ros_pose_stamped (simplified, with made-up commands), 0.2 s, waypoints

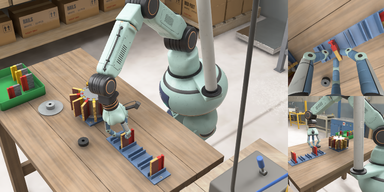R 317 377 84, -26 -2 -96, 56 81 -17, 24, tips 0 -20 146, 17 10 147, -17 10 147. Base. Camera 528 1509 1120, -20 -78 -60, -97 25 0
pose: {position: {x: 0.3167, y: 0.3769, z: 0.0837}, orientation: {x: -0.303, y: -0.944, z: 0.050, w: 0.124}}
gripper: {position: 0.0238}
thumb: {thumb_x: 0.0000, thumb_y: -0.0202, thumb_z: 0.1464}
index: {index_x: 0.0174, index_y: 0.0099, index_z: 0.1469}
middle: {middle_x: -0.0167, middle_y: 0.0100, middle_z: 0.1470}
base: {forward: 0.0000, left: 0.0000, turn_left: 0.000}

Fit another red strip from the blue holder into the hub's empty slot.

pose: {position: {x: 0.3170, y: 0.3770, z: 0.0833}, orientation: {x: -0.309, y: -0.941, z: 0.052, w: 0.123}}
gripper: {position: 0.0001}
thumb: {thumb_x: 0.0000, thumb_y: -0.0123, thumb_z: 0.1465}
index: {index_x: 0.0143, index_y: 0.0086, index_z: 0.1462}
middle: {middle_x: -0.0084, middle_y: 0.0054, middle_z: 0.1462}
base: {forward: -0.0004, left: 0.0004, turn_left: 0.000}
